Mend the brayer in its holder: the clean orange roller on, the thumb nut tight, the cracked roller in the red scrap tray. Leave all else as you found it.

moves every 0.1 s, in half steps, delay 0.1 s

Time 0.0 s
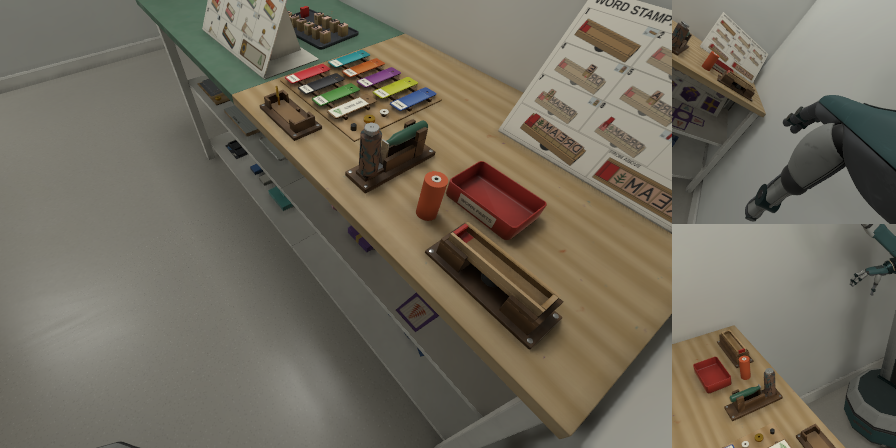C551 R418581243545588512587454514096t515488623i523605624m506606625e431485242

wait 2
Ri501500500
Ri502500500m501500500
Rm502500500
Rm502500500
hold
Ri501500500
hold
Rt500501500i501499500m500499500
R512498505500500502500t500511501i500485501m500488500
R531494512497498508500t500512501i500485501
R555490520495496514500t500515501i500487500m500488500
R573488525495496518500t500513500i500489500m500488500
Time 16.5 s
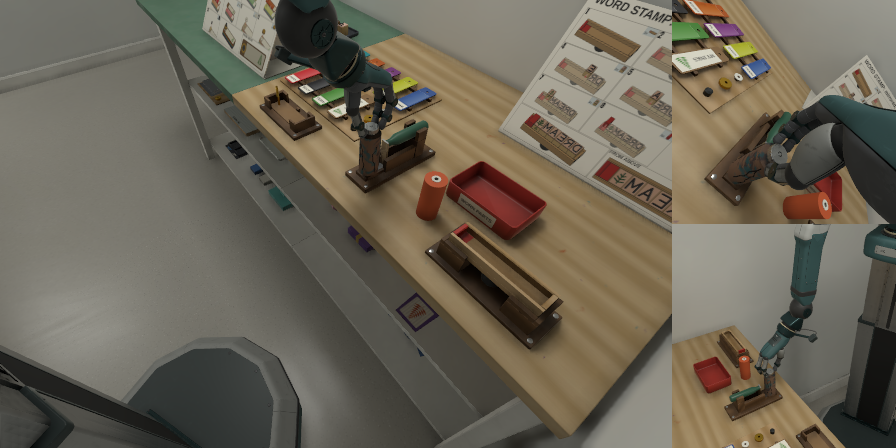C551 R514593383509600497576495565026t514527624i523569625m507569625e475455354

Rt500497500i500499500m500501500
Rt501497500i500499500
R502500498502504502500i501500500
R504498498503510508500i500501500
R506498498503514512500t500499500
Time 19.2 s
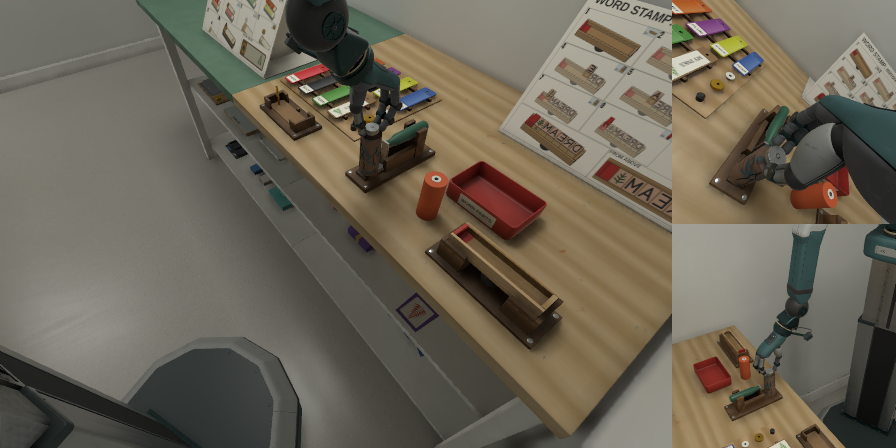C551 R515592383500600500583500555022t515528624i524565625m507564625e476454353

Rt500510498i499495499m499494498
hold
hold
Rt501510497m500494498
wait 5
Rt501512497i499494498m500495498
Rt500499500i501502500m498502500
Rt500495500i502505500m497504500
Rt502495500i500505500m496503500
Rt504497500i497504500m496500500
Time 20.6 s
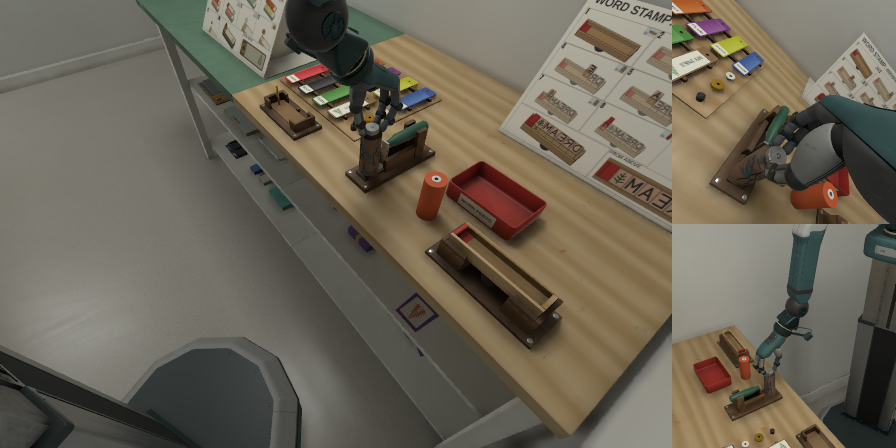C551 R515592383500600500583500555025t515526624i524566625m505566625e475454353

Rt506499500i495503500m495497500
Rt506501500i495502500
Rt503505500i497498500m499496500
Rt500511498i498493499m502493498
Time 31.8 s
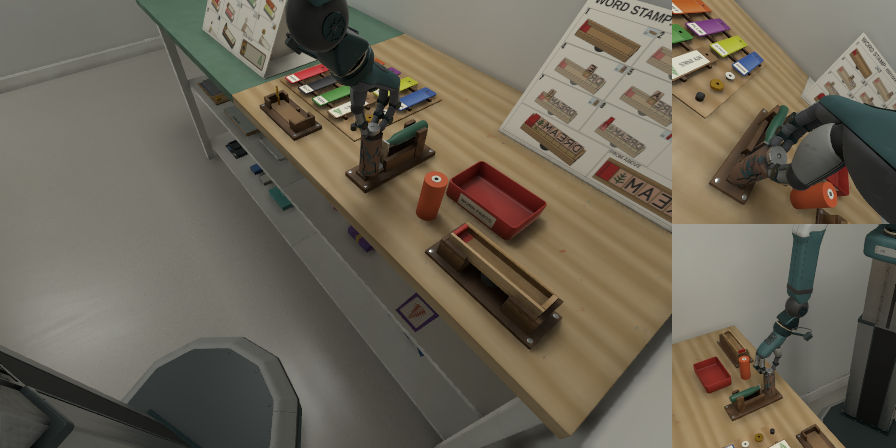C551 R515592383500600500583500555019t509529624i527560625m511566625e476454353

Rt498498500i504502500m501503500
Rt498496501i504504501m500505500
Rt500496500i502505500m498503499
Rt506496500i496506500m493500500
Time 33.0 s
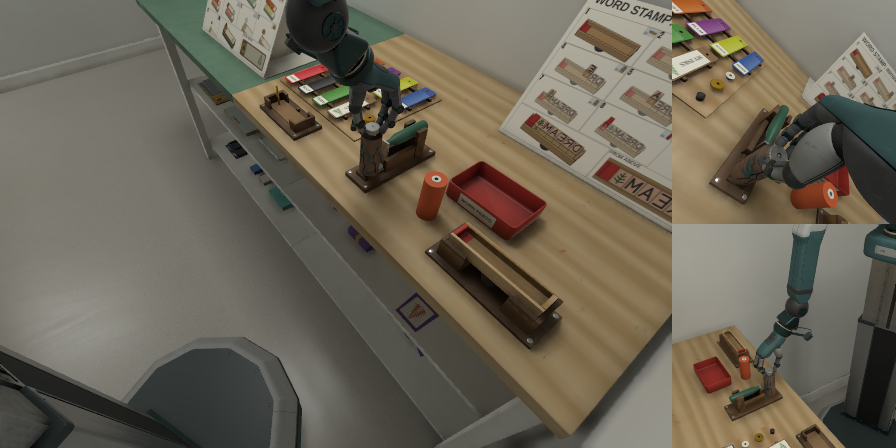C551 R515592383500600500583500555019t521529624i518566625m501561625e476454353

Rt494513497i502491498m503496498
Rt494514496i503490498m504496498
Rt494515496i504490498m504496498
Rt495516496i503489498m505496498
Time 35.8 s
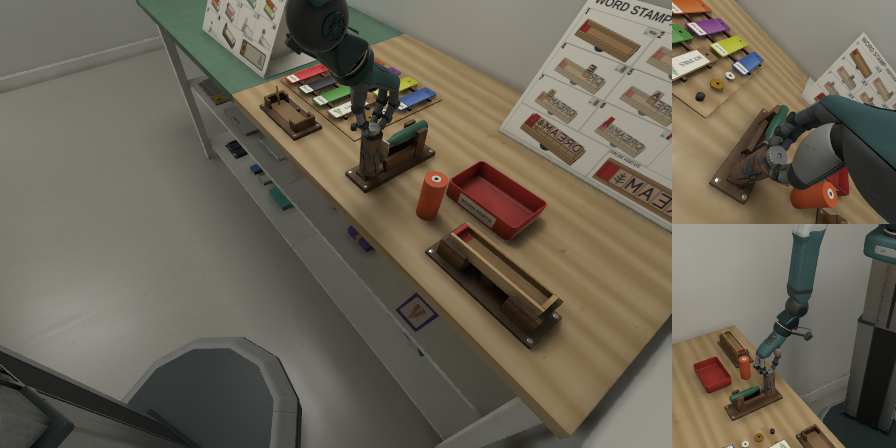C551 R515592383500600500583500555018t508530624i528559625m512566625e476454353

Rt498496500i504504500m501505499
Rt501496500i501505500m498503499
Rt507496500i495507500m493500500
Rt513497500i490507500m488496500
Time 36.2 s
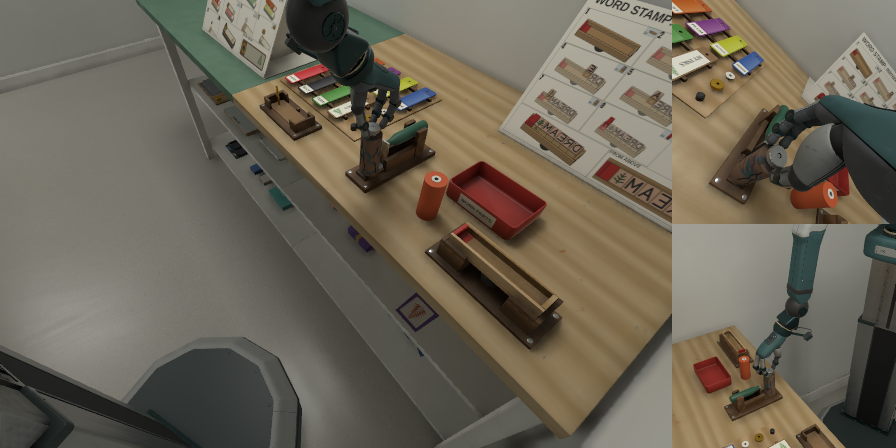C551 R515592383500600500583500555025t506526624i532563625m512570625e476454353

Rt514499500i488506500m489493500
Rt509503500i492501500m493493500
Rt503510498i496495499m500492499
Rt499516497i498489499m503491498
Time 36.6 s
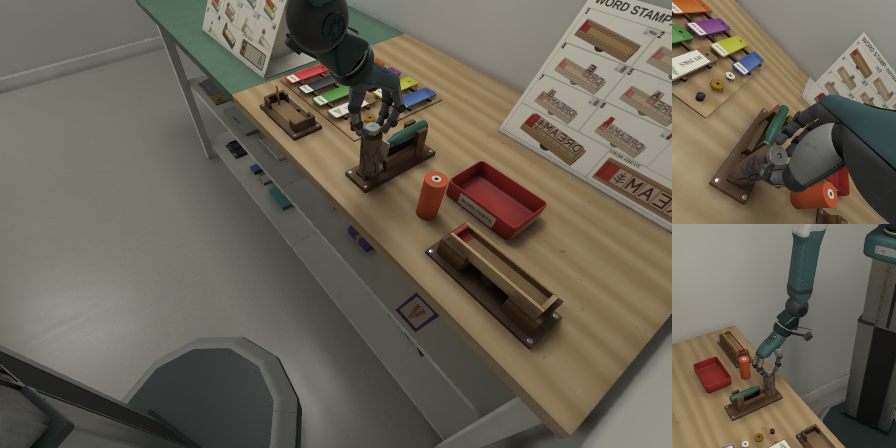C551 R515592383500600500583500555026t521525624i519570625m499563625e476454353

Rt498516497i499489499m504491498
Rt495512497i500491498m503495498
Rt494512497i502491498m503495498
Rt494513496i503491497m504496498
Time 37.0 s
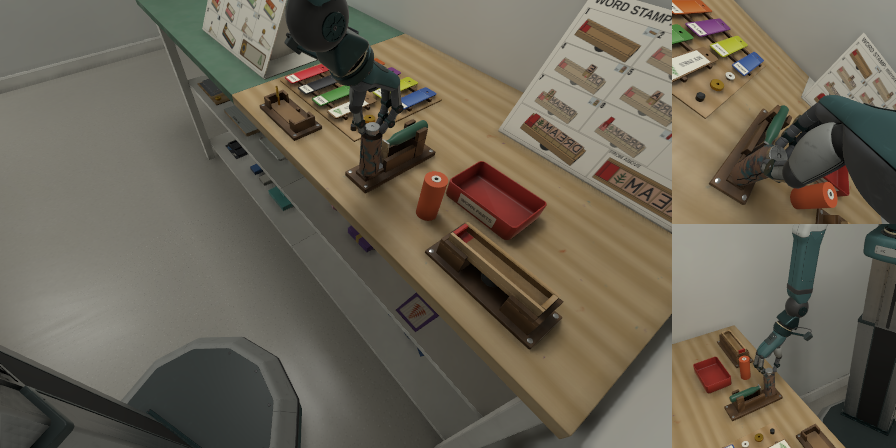C551 R515592383500600500583500555019t520529624i518565626m502560625e476454353

Rt494514496i504490498m504496498
Rt494515496i503490498m505496498
Rt495516496i503489498m504496498
Rt496517496i502489497m504495497
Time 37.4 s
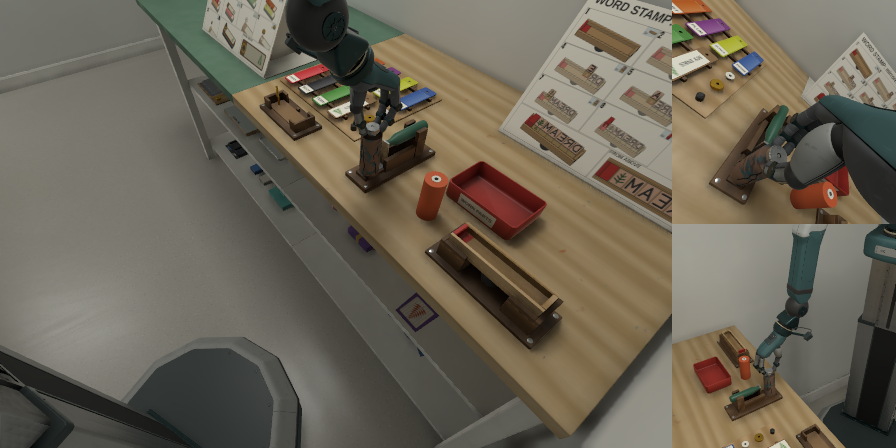C551 R515592383500600500583500555020t515528624i523564626m506564626e476454353

Rt497517496i501489497
hold
Rt497499500i503501501m501502500
Rt498496500i505505501m501504500
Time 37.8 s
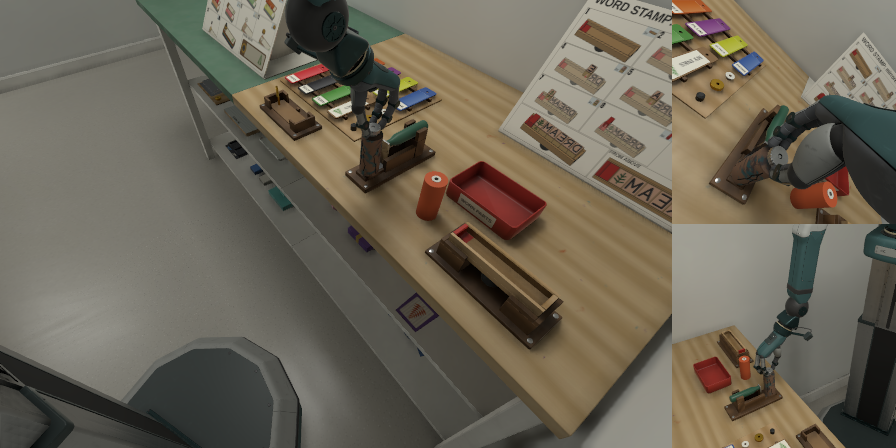C551 R515592383500600500583500555018t507530624i528558625m512566626e476454353

Rt500495500i503506500m499504499
Rt505495500i498507500m494501500
Rt511497500i492507500m489497500
Rt514499500i488506500m488494500
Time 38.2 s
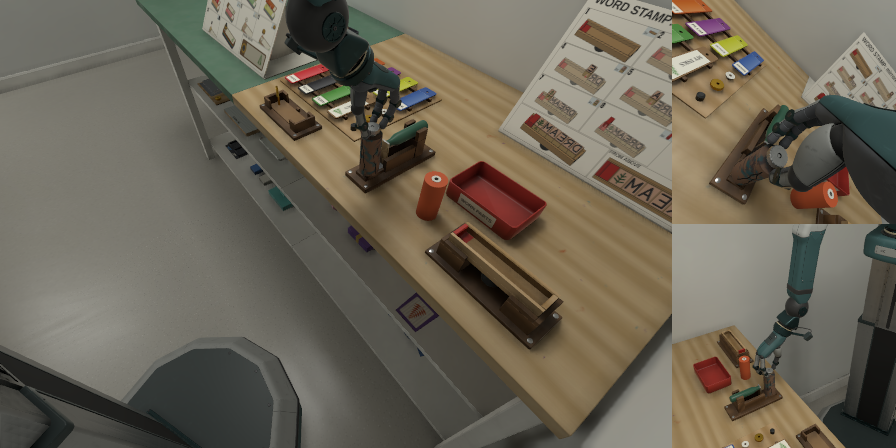C551 R515592383500600500583500555028t508524624i530565625m509570625e476454353

Rt511501500i490503500m492493500
Rt505507499i494498499m498493499
Rt501513497i498492498m502492498
Rt498517496i499488498m504491497
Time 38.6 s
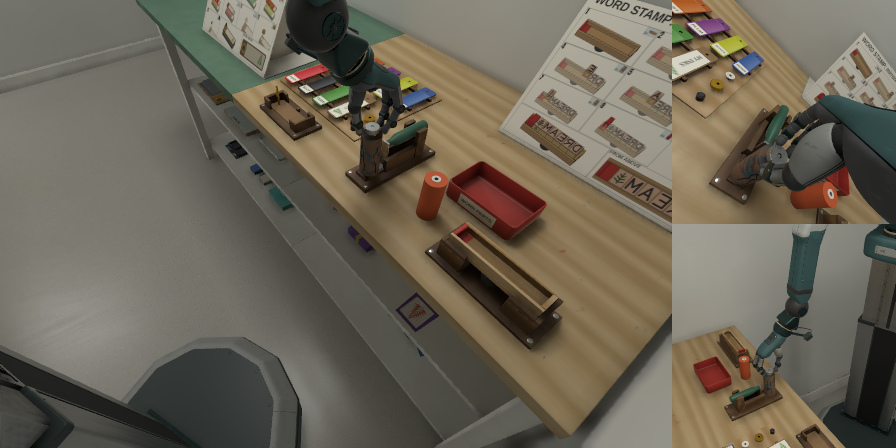C551 R515592383500600500583500555026t521525624i519569625m499563625e476454353

Rt495513497i500490498m503494498
Ri501491498
Rt494512497i502491498m503496498
Rt495513496i503491498m504496498
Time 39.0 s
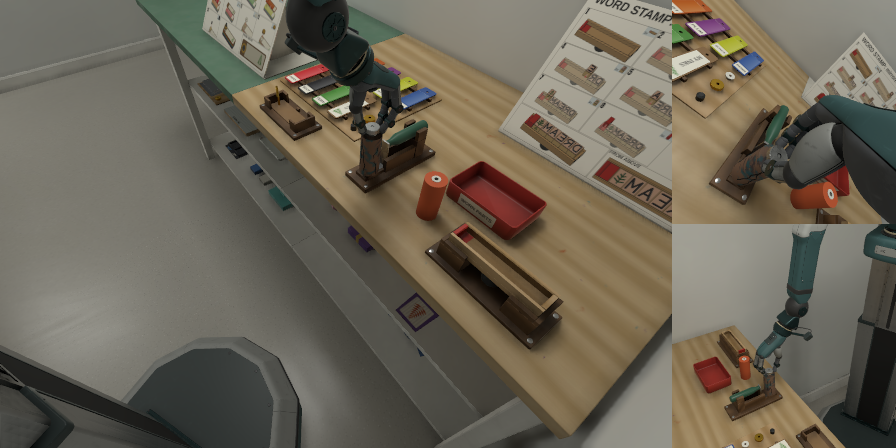C551 R515592383500600500583500555019t519529624i518565625m502561625e476454353

Rt494514496i504490498m505496498
Rt495515496i504490498m505496498
Rt496516496i503489498m504495497
Rt497517496m503495497
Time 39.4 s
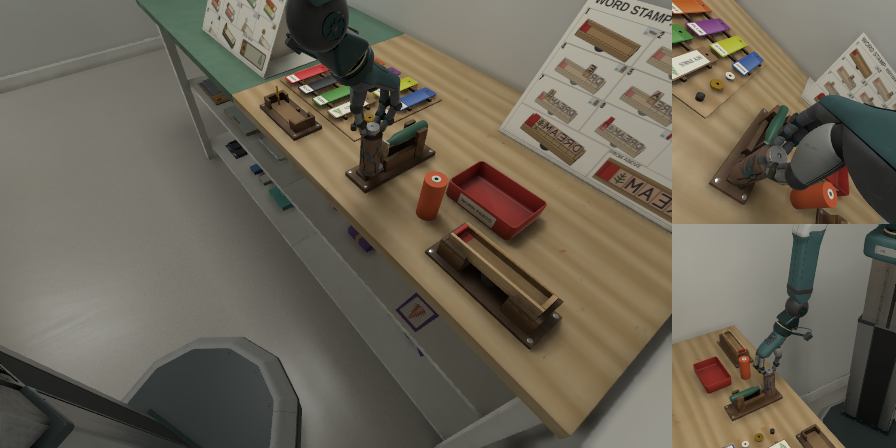C551 R515592383500600500583500555020t513528624i524563625m508564626e476454353

Ri500490497
Rt497500500i503500500m502502500
Rt497497500i505503500m501504500
Rt498496500i504504500m500504500
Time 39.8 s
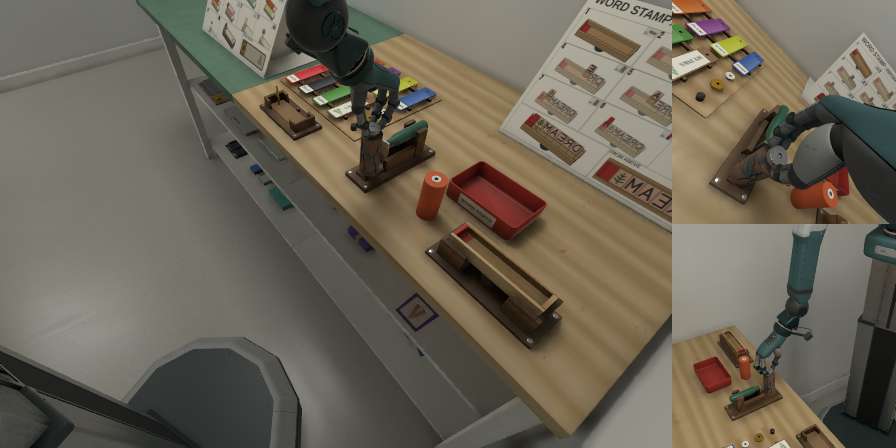C551 R515592383500600500583500555018t507529624i529559625m512566625e476454353

Rt502496500i500506500m496502500
Rt509496500i494507500m491499500
Rt514497500i489507500m488495500
Rt513499500i488505500m490494500
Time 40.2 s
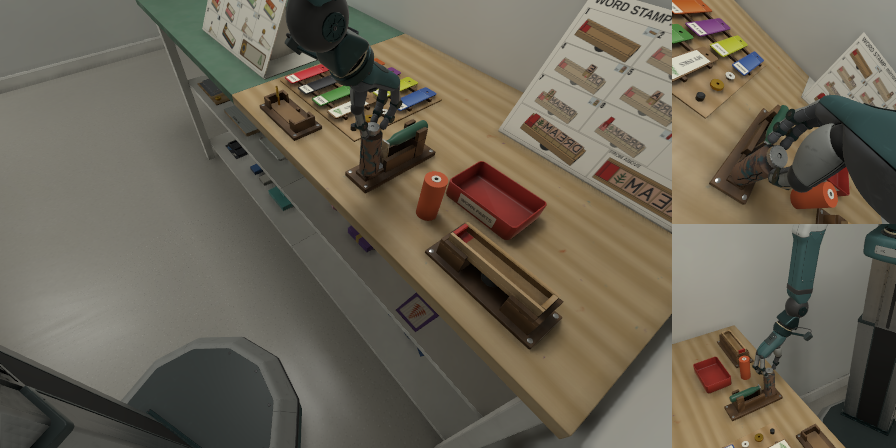C551 R515592383500600500583500555029t511524624i528567625m506569626e476454353

Rt508504499i492500500m495493499
Rt502511498i496494499m501492498
Rt499517497i499489499m504491498
Rt495514497i500489498
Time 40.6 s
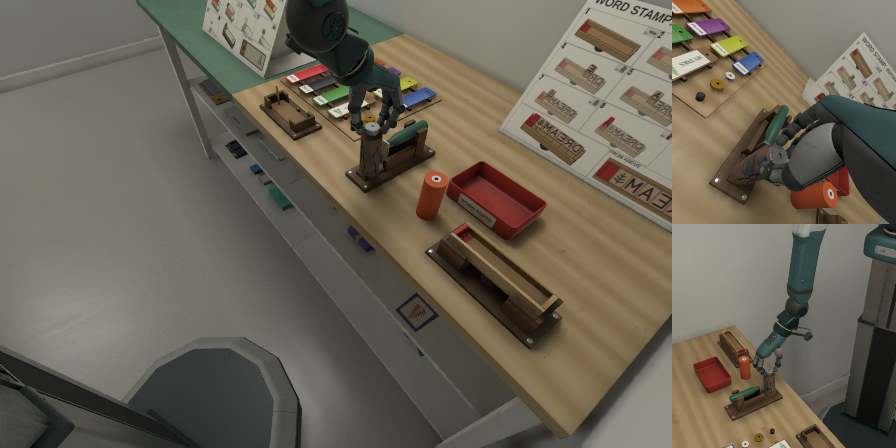C551 R515592383500600500583500555021t521528623i518567625m500561625e476454353

Rt494512497
Rt494512497i502491498m503495498
Rt494513497i503491498
Rt494514496i504490498m504495497
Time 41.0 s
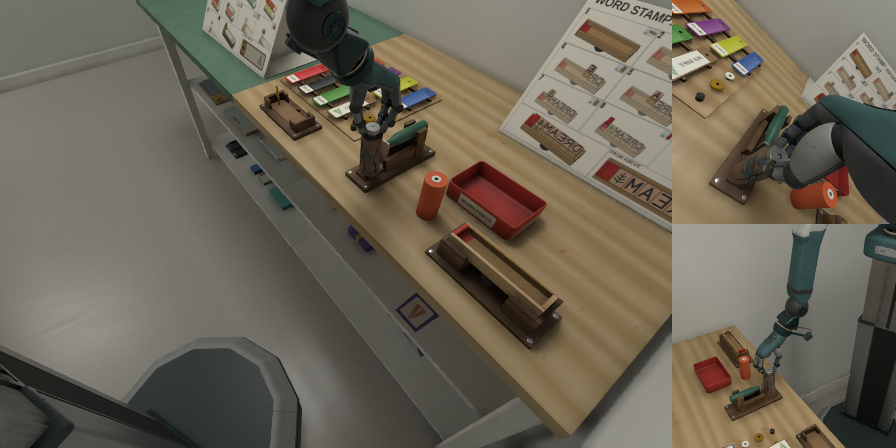C551 R515592383500600500583500555020t519529624i518565625m503562626e476454353

Rt495515496i504490498m504495497
Rt496516496i503490498m505495497
Rt497517496i502490497m504494497
Ri500490497
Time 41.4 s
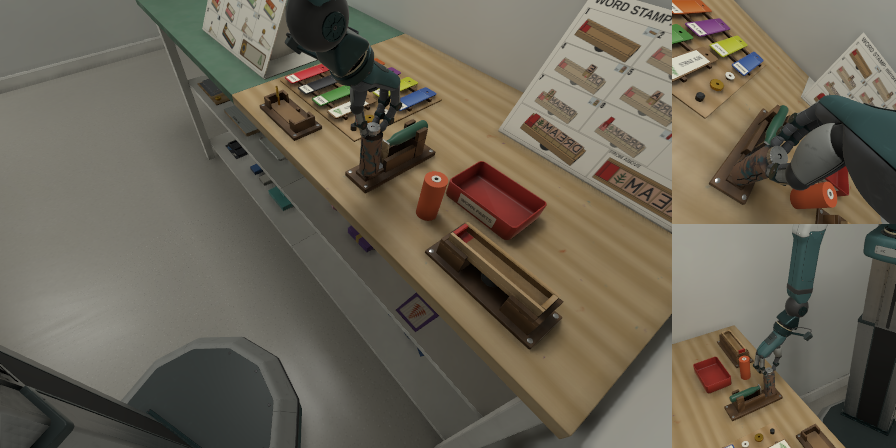C551 R515592383500600500583500555020t512528624i525562625m508565626e476454352

Rt497501500i503499500m502500500
Rt498498500i504502500m501503499
Rt498496500i505504500m500504499
Rt500496500i502505500m498503499
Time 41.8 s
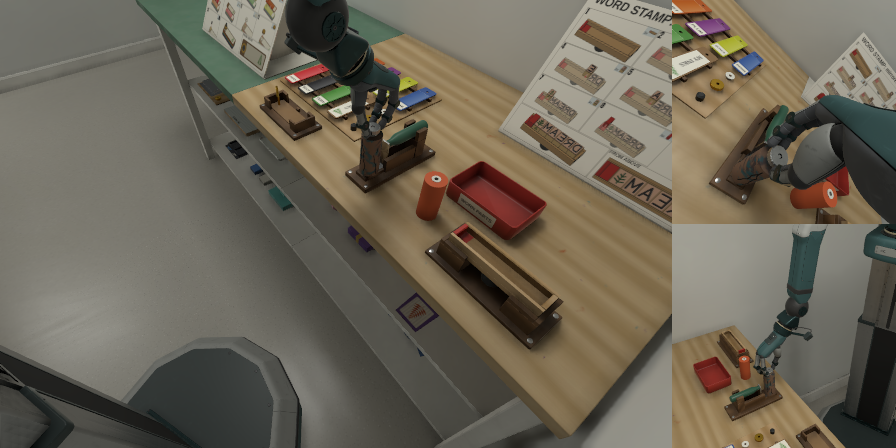C551 R515592383500600500583500555020t507528624i529560625m513567626e476454353

Rt506496500i496507500m493500500
Rt512497500i490507500m489497500
Rt514499500i488506500m488494500
Rt510502500i491502500m493494500
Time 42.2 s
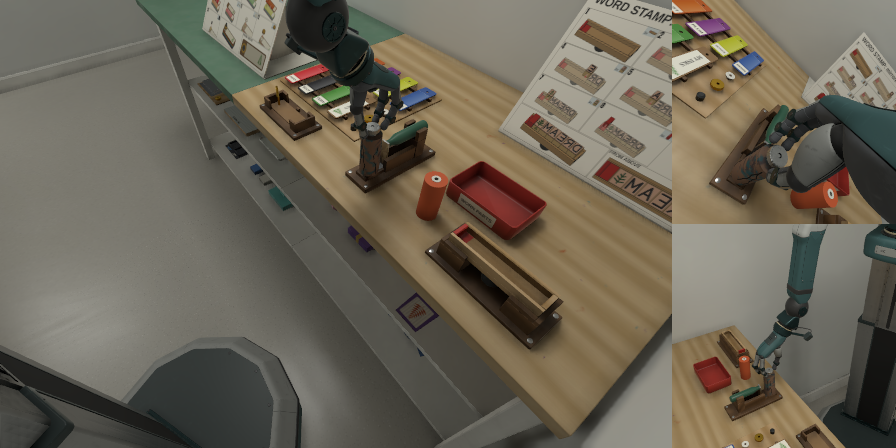C551 R515592383500600500583500555029t512524624i527567625m506569625e476454353

Rt504508499i495496500m499492500
Rt500515497i498491499m503491498
Rt498517496i499489498m504491497
Rt495512497i500491498m503495498
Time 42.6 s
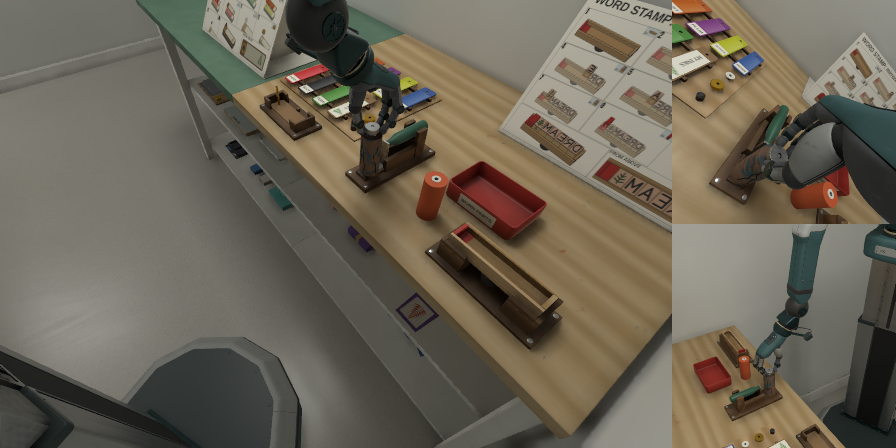C551 R515592383500600500583500555020t521529624i518566625m500561625e476454353

Rt495512497i502491498m503495498
Rt494513496i503491498m503496498
Ri503491498m504496498
Rt494514496i503490498m504496498
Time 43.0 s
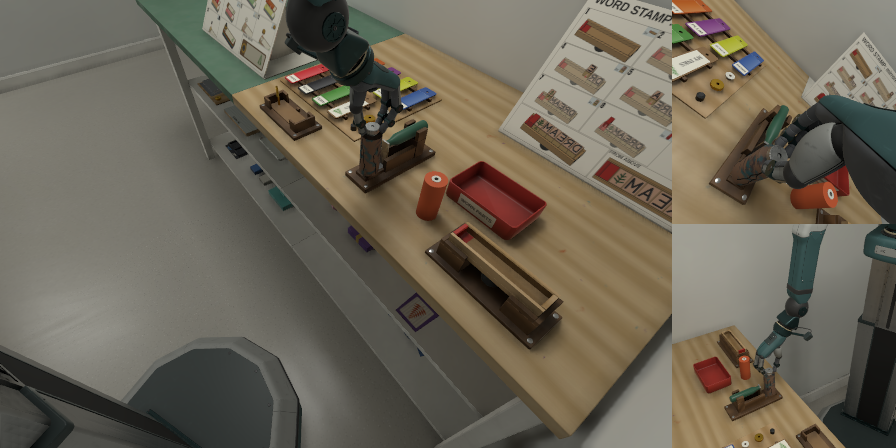C551 R515592383500600500583500555019t518529624i520565625m503562625e476454353

Rt495515496i503489498m505496498
Rt496516496i503489498m504495498
Rt497517496
Ri500490497
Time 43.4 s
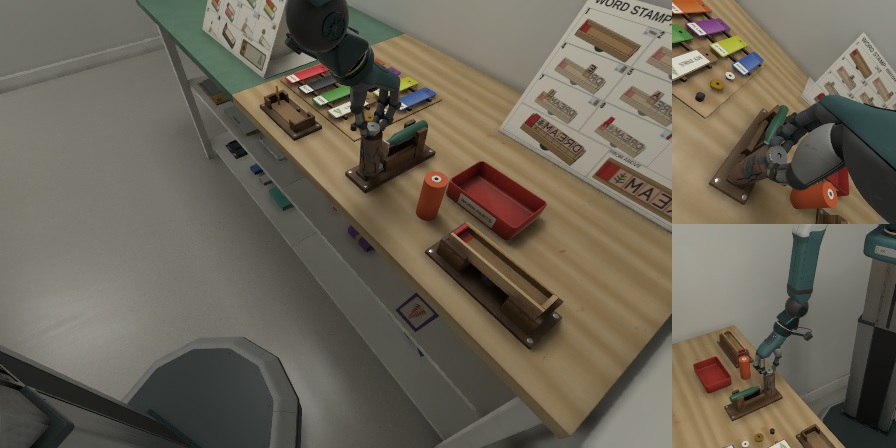C551 R515592383500600500583500555019t510529624i527561625m511565626e476454353

Rt497500500i503500500m502502499
Rt497497500i505503500m501505499
Rt498496500i503505500
Rt503496500i499506500m495502500
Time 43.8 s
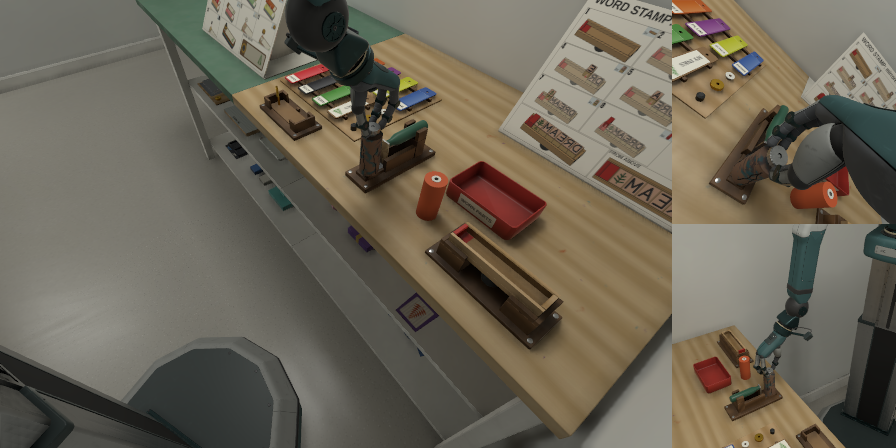C551 R515592383500600500583500555022t506527624i531561625m513569625e476454353

Rt510496500i493507500m491498500
Rt514498500i489507500m488495500
Rt512501500i489504500m491493500
Rt506505499i493499500m496493500
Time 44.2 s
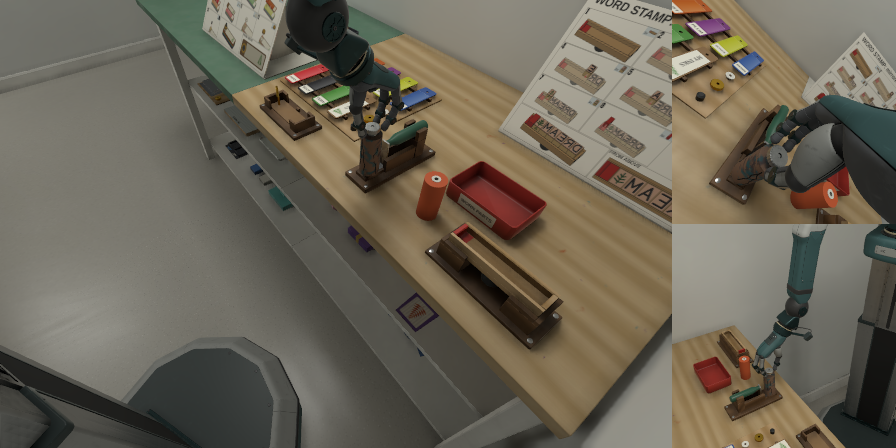C551 R515592383500600500583500555029t515524624i525568625m504568625e476454353

Rt501512498i497493499m501492499
Rt499517496i499489498m504491497
Rt495513497i500490498m504494498
Ri501491498
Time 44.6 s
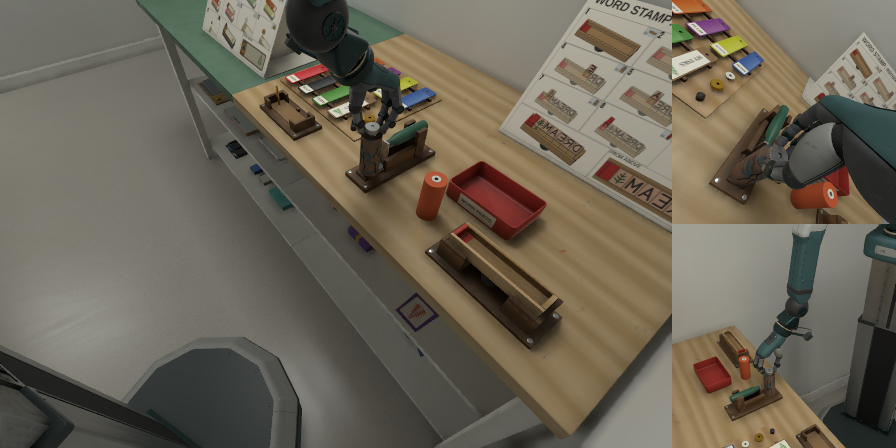C551 R515592383500600500583500555019t521529624i518566625m501561625e476454353

Rt494513497i502491498m503495498
Rt494514496i503491498m503495498
Rt494514496i503490498m504495497
Rt495515496i503490498m504495497
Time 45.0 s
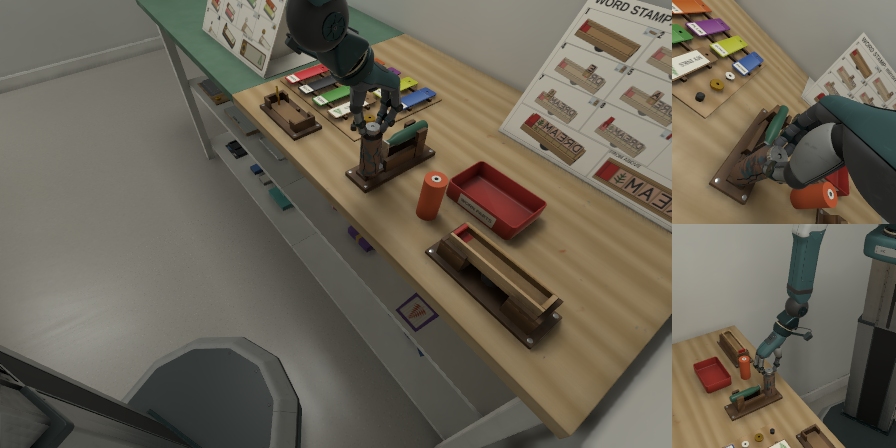C551 R515592383500600500583500555020t517528624i520564625m504563626e476454353

Rt496516496i503490498m504494497
Rt497517496i502490498m503494497
Ri501490498
Rt498500500i503500500m502501500
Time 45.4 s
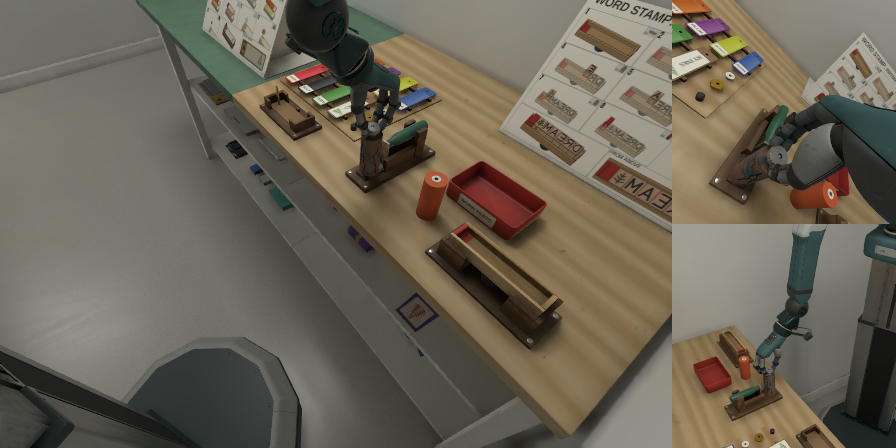C551 R515592383500600500583500555019t509529624i527560625m511566626e476454353

Rt498497500i504503500m501503500
Rt498496500i504505500m500504499
Rt501496500i501505500m497503499
Rt507496500i495507500m492500500
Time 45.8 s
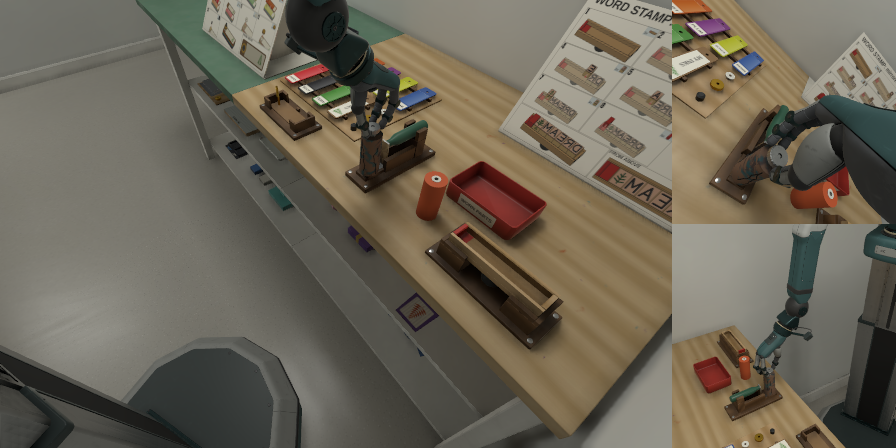C551 R515592383500600500583500555023t506527624i531561625m513569625e476454353

Rt513497500i490507500m489496500
Rt514499500i488506500m489493500
Rt509503500i492501500m494493500
Rt503510498i496495499m499492499
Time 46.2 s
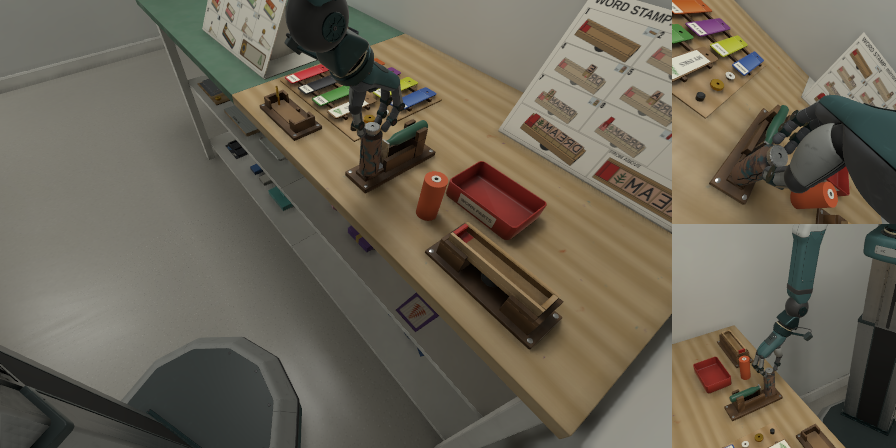C551 R515592383500600500583500555029t517523624i523569625m501566625e476454353

Rt499516497i498490499m503491498
Rt498516496i499489498m504491497
Rt495512497i500491498m503495498
Rt495512497i502491498m503496498
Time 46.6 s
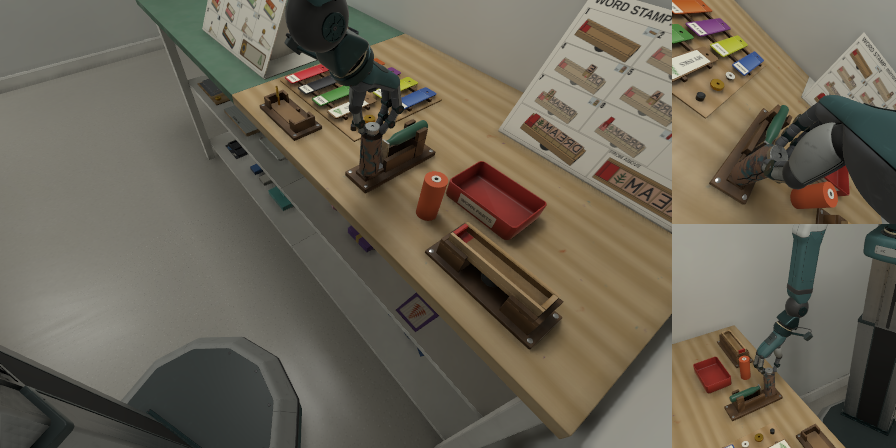C551 R515592383500600500583500555019t520529624i518566625m501560625e476454353

Rt494513497i503491498m504496498
Rt494514496i504490498m504496498
Rt494515496i503490498m505496498
Rt495516496i503490498m504496498
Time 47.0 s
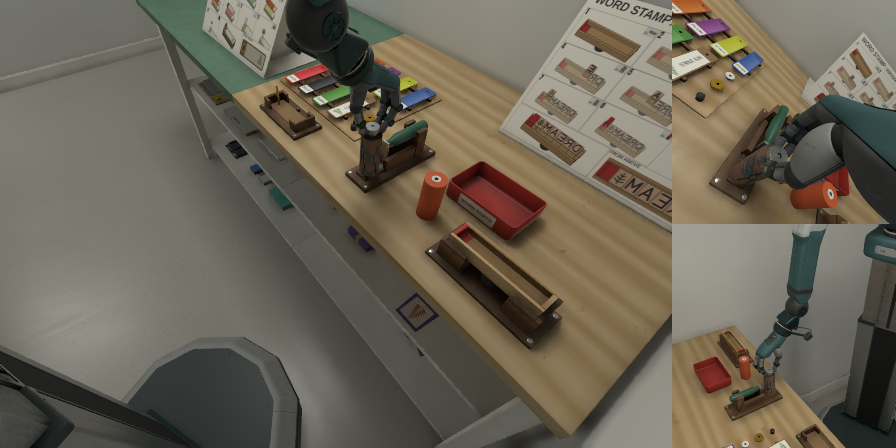C551 R515592383500600500583500555020t516528624i522564625m506563626e476454353

Ri502489497m504495497
Rt498517496
Ri499490498m501494498
Rt497499500i503501500m501503500
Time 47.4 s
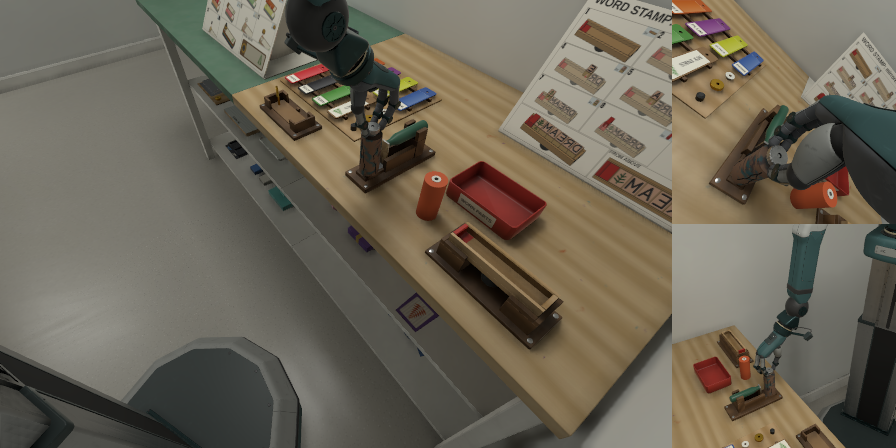C551 R515592383500600500583500555019t509529624i528560625m511566625e476454353

Rt497496500i505504501m501505500
Rt499496500i503505500m499504499
Rt504496500i498507500m495501500
Rt511497500i492507500m490497500
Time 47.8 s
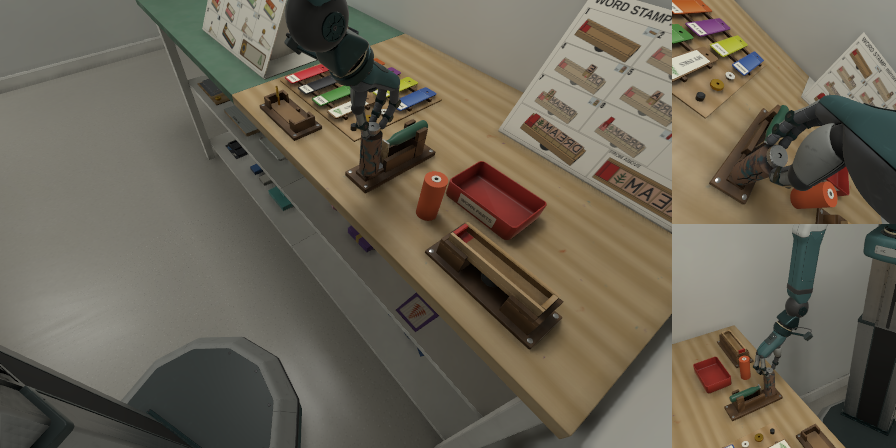C551 R515592383500600500583500555025t506526624i532562625m512570625e476454353

Rt514498500i488507500m488494500
Rt512501500i490503500m491493500
Rt505507499i494498499m497493499
Rt500514498i498491499m502491499
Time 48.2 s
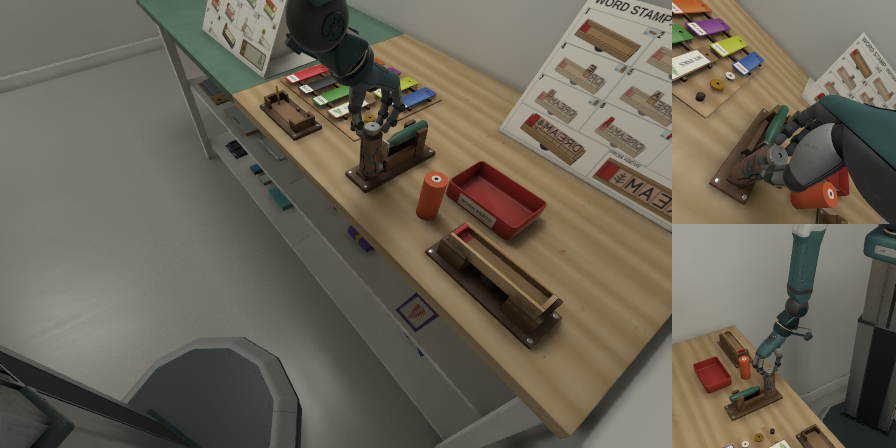C551 R515592383500600500583500555029t519524624i520570625m500565625e476454353

Rt498517496i499488498m504491497
Rt495513497i500490498m504494498
Ri501491498m503495498
Rt494513497i502491498m503496498
